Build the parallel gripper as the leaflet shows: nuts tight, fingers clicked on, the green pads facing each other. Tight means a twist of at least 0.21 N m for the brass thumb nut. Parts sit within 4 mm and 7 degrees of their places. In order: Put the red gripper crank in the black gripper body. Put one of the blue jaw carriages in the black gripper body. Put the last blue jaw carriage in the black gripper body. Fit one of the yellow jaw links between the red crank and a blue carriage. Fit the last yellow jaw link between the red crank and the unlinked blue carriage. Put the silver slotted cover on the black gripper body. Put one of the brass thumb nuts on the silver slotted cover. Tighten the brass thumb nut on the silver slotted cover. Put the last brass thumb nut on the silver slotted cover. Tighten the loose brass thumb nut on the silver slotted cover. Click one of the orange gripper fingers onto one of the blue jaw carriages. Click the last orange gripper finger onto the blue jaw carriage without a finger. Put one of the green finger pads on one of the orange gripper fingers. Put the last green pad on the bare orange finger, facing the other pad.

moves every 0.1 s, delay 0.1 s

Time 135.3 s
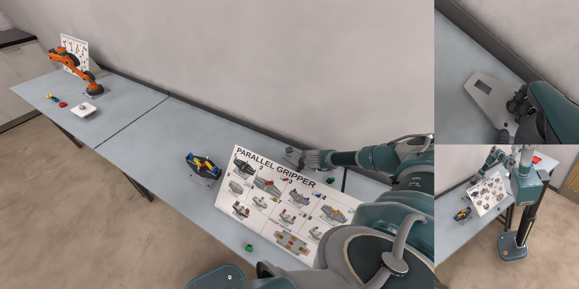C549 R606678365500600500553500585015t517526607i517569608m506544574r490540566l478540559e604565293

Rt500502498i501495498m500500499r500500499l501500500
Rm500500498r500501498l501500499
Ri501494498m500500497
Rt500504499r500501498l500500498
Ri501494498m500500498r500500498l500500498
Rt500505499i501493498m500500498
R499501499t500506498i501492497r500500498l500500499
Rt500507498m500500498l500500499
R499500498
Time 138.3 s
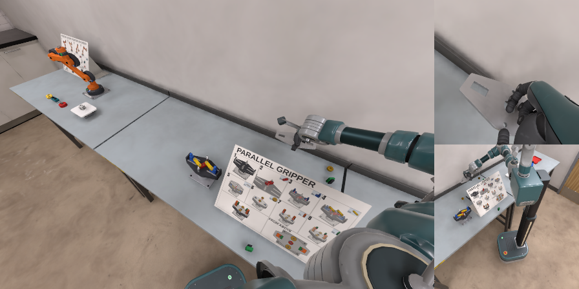C549 R585640369500600500553500585015t517526607i520567608m507545563r490543556l478542551e611556281

R437497509e476503540
R438499509e472501541
R438498509
R438499508500501500500
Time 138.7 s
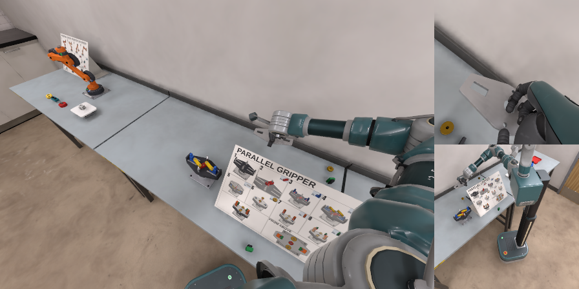C549 R563639373500600500553500585015t517526607i520567608m507545563r490543556l478542551e602557297

R438499508
R438499507
R437499505
R437499500500501500500
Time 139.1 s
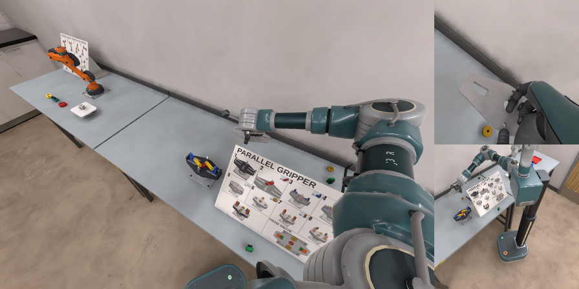C549 R535639378500600500554500584015t517526607i520567608m507545563r490543556l478542551e588560312

R437499493t504518492e455503526
R440498484
R443498476
R448499466
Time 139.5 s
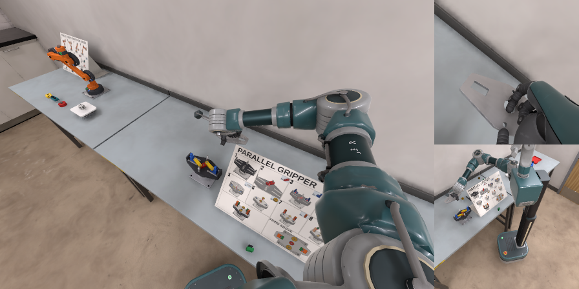C549 R510638375500600500555500584015t518526607i520567608m507545563r490543556l478542551e570561323

R454499459500501500500
R460499456
R465499457
R471502461
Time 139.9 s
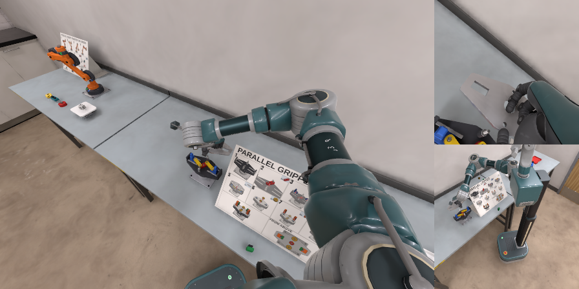C549 R492638359500600500556500583015t518526607i520567608m507545563r490543556l478542551e556564328

R476504467
R483508476
R489511485
R495509492
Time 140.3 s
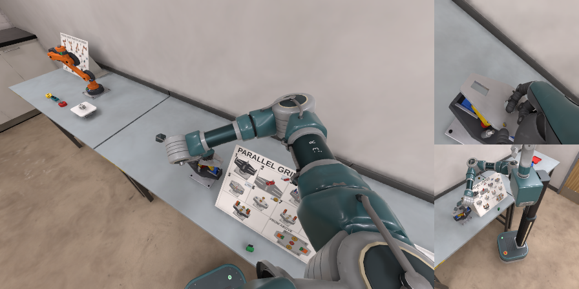C549 R483641348500600500556500583015t518526607i520567608m507545563r490543556l478542551e547567329

hold
hold
R500499499500501500500
R499499499
hold
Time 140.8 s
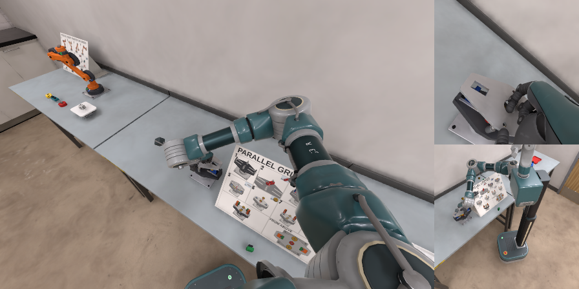C549 R482643347500600500556500583015t518526607i520567608m507545563r490543556l478542551e545569329

hold
hold
Rt504518493
R500500498
hold
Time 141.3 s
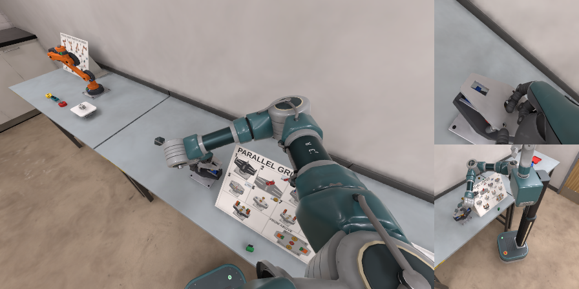C549 R482643347500600500556500583015t518526607i520567608m507545563r490543556l478542551e545569329

hold
hold
R500499499
R501501499500501502500
R501503499501502502500
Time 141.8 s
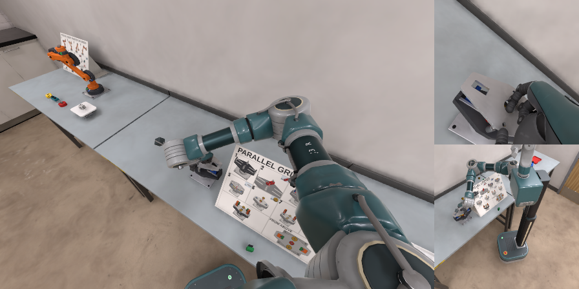C549 R482643347500600500556500583015t519526607i520567608m507545563r490543556l478542551e545569329

R501505498
R499505498
R499505498
R499505499
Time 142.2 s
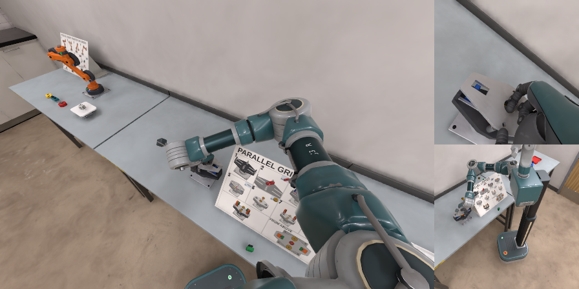C549 R482645347498600500558501582015t519526607i520567608m507545563r490543556l478542551e546570329

R499505499
R499505499
R500506498t504518492
R500506498
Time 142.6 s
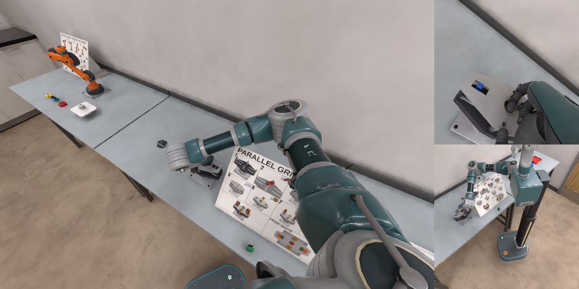C549 R482647347498600501558500582015t519526607i520568608m507545563r490543556l478542551e545572329

R499505498
R499505498
R499505498500501501500
R499505498
